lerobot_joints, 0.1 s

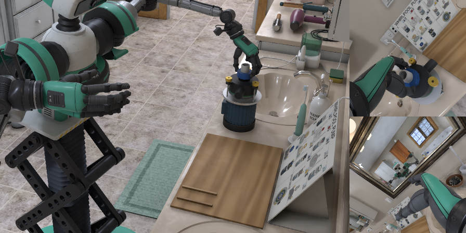R joints 21 52 40 117 -80 67 -111, 426 -333 585, 31 95 -4, 95 -31 6, 96, tips 15 -12 123, 21 106 124, 4 106 125, -13 107 122, -28 104 102. L joints 69 107 -72 97 108 -47 -20, 401 571 241, -1 1 -100, -100 8 1, 52, tips 14 -15 124, 23 -83 125, 5 -83 125, -10 -40 61, -21 -40 55. Torso joints 283. Base. Camera 1015 -1106 1077, -41 75 -51, 87 50 4
{"right_j1.pos": 20.6, "right_j2.pos": 51.5, "right_j3.pos": 39.6, "right_j4.pos": 116.8, "right_j5.pos": -80.1, "right_j6.pos": 67.4, "right_j7.pos": -111.3, "right_grip.pos": 100, "right_thumb_x.pos": 15.0, "right_thumb_y.pos": -12.0, "right_thumb_z.pos": 123.1, "right_index_x.pos": 21.1, "right_index_y.pos": 105.6, "right_index_z.pos": 124.2, "right_middle_x.pos": 3.9, "right_middle_y.pos": 106.3, "right_middle_z.pos": 125.3, "right_ring_x.pos": -12.5, "right_ring_y.pos": 106.7, "right_ring_z.pos": 121.6, "right_little_x.pos": -28.1, "right_little_y.pos": 104.4, "right_little_z.pos": 102.2, "left_j1.pos": 69.4, "left_j2.pos": 107.5, "left_j3.pos": -72.4, "left_j4.pos": 97.0, "left_j5.pos": 107.8, "left_j6.pos": -47.3, "left_j7.pos": -19.5, "left_grip.pos": 55, "left_thumb_x.pos": 14.2, "left_thumb_y.pos": -15.2, "left_thumb_z.pos": 124.3, "left_index_x.pos": 23.4, "left_index_y.pos": -82.7, "left_index_z.pos": 125.2, "left_middle_x.pos": 5.5, "left_middle_y.pos": -82.7, "left_middle_z.pos": 125.0, "left_ring_x.pos": -9.6, "left_ring_y.pos": -40.2, "left_ring_z.pos": 60.9, "left_little_x.pos": -20.8, "left_little_y.pos": -40.4, "left_little_z.pos": 54.8, "t1.pos": 282.6, "forward.pos": 0.0, "left.pos": 0.0, "turn_left.pos": 0.0}

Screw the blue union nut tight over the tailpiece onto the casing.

{"right_j1.pos": 20.5, "right_j2.pos": 51.5, "right_j3.pos": 39.7, "right_j4.pos": 116.7, "right_j5.pos": -80.0, "right_j6.pos": 67.4, "right_j7.pos": -111.4, "right_grip.pos": 100, "right_thumb_x.pos": 14.9, "right_thumb_y.pos": -12.0, "right_thumb_z.pos": 123.1, "right_index_x.pos": 21.1, "right_index_y.pos": 105.6, "right_index_z.pos": 124.3, "right_middle_x.pos": 3.9, "right_middle_y.pos": 106.3, "right_middle_z.pos": 125.3, "right_ring_x.pos": -12.6, "right_ring_y.pos": 106.7, "right_ring_z.pos": 121.6, "right_little_x.pos": -28.1, "right_little_y.pos": 104.3, "right_little_z.pos": 102.2, "left_j1.pos": 73.8, "left_j2.pos": 100.4, "left_j3.pos": -73.8, "left_j4.pos": 83.7, "left_j5.pos": 123.2, "left_j6.pos": -62.2, "left_j7.pos": -54.7, "left_grip.pos": 39, "left_thumb_x.pos": 15.8, "left_thumb_y.pos": -29.2, "left_thumb_z.pos": 122.4, "left_index_x.pos": 22.8, "left_index_y.pos": -73.9, "left_index_z.pos": 124.4, "left_middle_x.pos": 5.8, "left_middle_y.pos": -73.3, "left_middle_z.pos": 123.2, "left_ring_x.pos": -9.6, "left_ring_y.pos": -40.2, "left_ring_z.pos": 58.6, "left_little_x.pos": -20.5, "left_little_y.pos": -40.5, "left_little_z.pos": 53.6, "t1.pos": 282.6, "forward.pos": -0.1, "left.pos": 0.0, "turn_left.pos": 0.0}
